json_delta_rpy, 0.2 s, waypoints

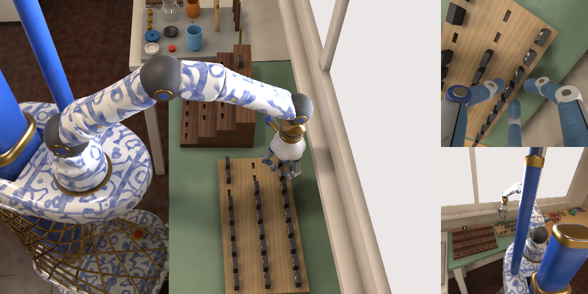R 576 194 137, -2 0 -100, 93 37 -2, 30, tips 0 -23 147, 20 12 146, -19 11 147. Base. Camera 638 -535 1218, -19 55 -81, 94 33 1

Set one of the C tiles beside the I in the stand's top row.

{"arm": {"position": {"x": 29.3, "y": -44.9, "z": -14.7}, "rotation": {"roll": -0.2, "pitch": -0.5, "yaw": 0.3}, "thumb": {"thumb_x": 0.0, "thumb_y": -0.2, "thumb_z": 0.6}, "index": {"index_x": -0.1, "index_y": 0.0, "index_z": 0.0}, "middle": {"middle_x": -0.3, "middle_y": 0.1, "middle_z": 0.1}}, "base": {"forward": 0.1, "left": -0.1, "turn_left": 0.0}}
